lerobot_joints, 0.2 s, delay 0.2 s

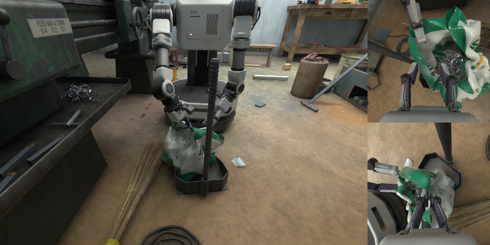R joints 92 -10 55 47 -43 101, 647 -35 292, -2 50 -86, 79 -52 -32, 1. L joints 99 -14 99 146 -50 -31, 581 46 298, 52 -54 -67, -86 -32 -41, 50. Torso joints 222. Camera 1303 -1 733, -85 -8 -52, -10 100 0
{"right_j1.pos": 91.9, "right_j2.pos": -10.3, "right_j3.pos": 54.9, "right_j4.pos": 47.5, "right_j5.pos": -42.9, "right_j6.pos": 100.6, "right_grip.pos": 1, "left_j1.pos": 98.6, "left_j2.pos": -13.8, "left_j3.pos": 98.7, "left_j4.pos": 146.3, "left_j5.pos": -49.8, "left_j6.pos": -31.1, "left_grip.pos": 52, "t1.pos": 222.2}

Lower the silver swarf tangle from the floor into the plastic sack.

{"right_j1.pos": 91.9, "right_j2.pos": -10.3, "right_j3.pos": 55.0, "right_j4.pos": 47.6, "right_j5.pos": -42.9, "right_j6.pos": 100.5, "right_grip.pos": 0, "left_j1.pos": 95.0, "left_j2.pos": -13.8, "left_j3.pos": 90.7, "left_j4.pos": 144.8, "left_j5.pos": -45.7, "left_j6.pos": -28.7, "left_grip.pos": 52, "t1.pos": 222.2}
